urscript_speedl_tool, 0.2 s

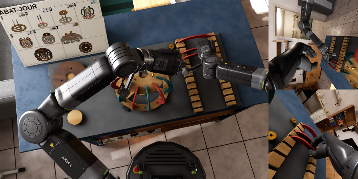R 308 1094 479, 29 93 21, -25 -14 96, 6, tips 15 36 124, 23 57 125, 7 56 126, -10 40 66, -22 39 60. L 112 776 308, 29 80 52, -93 11 34, 20, tips 15 -29 124, 24 -64 126, 7 -64 125, -10 -40 66, -21 -39 59. Base. Camera 1165, -1 96 27, 100 1 0

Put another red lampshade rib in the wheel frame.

speedl(in_tool([0.000, 0.002, 0.002, 0.00, 0.00, 0.00]), a=5) # right
rq_move(254) # right
set_thumb([0.000, 0.016, -0.003]) # right
set_index([0.000, -0.015, -0.003]) # right
set_middle([0.000, -0.017, 0.001]) # right
set_ring([0.000, 0.000, 0.000]) # right
set_little([0.000, 0.000, 0.000]) # right
speedl(in_tool([-0.001, 0.002, 0.006, 0.00, 0.00, 0.00]), a=5) # left
rq_move(201) # left
set_thumb([0.000, 0.000, 0.000]) # left
set_index([0.000, 0.000, 0.000]) # left
set_middle([0.000, 0.000, 0.000]) # left
set_ring([0.000, 0.000, 0.000]) # left
set_little([0.000, 0.000, 0.000]) # left
set_base([0.000, 0.000, 0.00])
